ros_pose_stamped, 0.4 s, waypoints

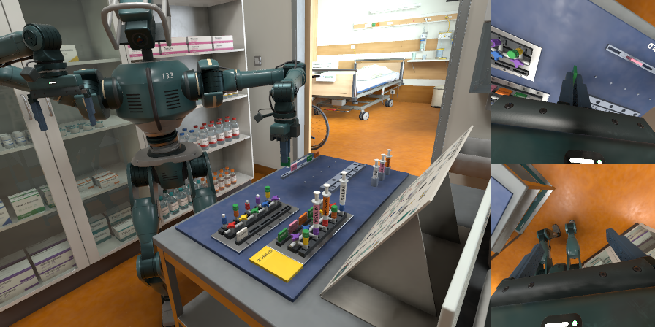R 361 -208 312, 0 0 -100, 0 -100 0, 110. L 386 390 128, -1 0 -100, -69 72 1, 4. Base. Camera 1207 87 465, -91 19 -37, 23 97 -7
right_pose: {position: {x: 0.3611, y: -0.2077, z: 0.3121}, orientation: {x: 1.000, y: 0.000, z: 0.001, w: 0.000}}
right_gripper: {position: 0.1100}
left_pose: {position: {x: 0.3858, y: 0.3900, z: 0.1279}, orientation: {x: 0.374, y: -0.927, z: -0.002, w: 0.003}}
left_gripper: {position: 0.0036}
base: {forward: 0.0000, left: 0.0000, turn_left: 0.000}

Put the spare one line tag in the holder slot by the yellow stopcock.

right_pose: {position: {x: 0.3611, y: -0.2079, z: 0.3122}, orientation: {x: 1.000, y: 0.000, z: 0.000, w: 0.000}}
left_pose: {position: {x: 0.4692, y: 0.3246, z: 0.1271}, orientation: {x: -0.015, y: -1.000, z: -0.002, w: 0.001}}
left_gripper: {position: 0.0000}
base: {forward: -0.0002, left: 0.0000, turn_left: 0.000}
